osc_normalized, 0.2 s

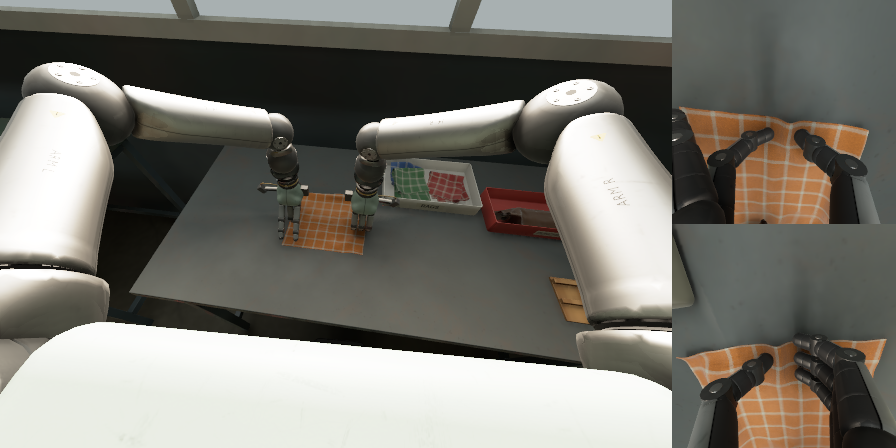R 549 -41 838, 1 0 -100, -100 5 -1, 23, tips 0 -21 145, 23 19 147, 0 19 146, -23 19 146. L 562 178 838, 1 0 -100, 100 -4 1, 22, tips 0 21 144, 23 -103 129, 0 -19 146, -23 -103 129. Base. Head 5 56. Camera 125 7 1443, 55 5 -83, 9 -100 0

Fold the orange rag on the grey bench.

[0.000, 0.000, 0.000, 0.000, 0.000, 0.000, 0.74, 0.000, 0.015, 0.002, 0.000, -0.020, 0.000, 0.000, -0.010, 0.002, 0.000, -0.016, 0.002, 0.000, 0.000, 0.000, 0.000, 0.000, 0.000, 0.75, 0.000, -0.015, 0.005, 0.000, 0.000, 0.000, 0.000, 0.011, 0.003, 0.000, 0.000, 0.000, 0.000, 0.000, 0.000, 0.000, 0.000]
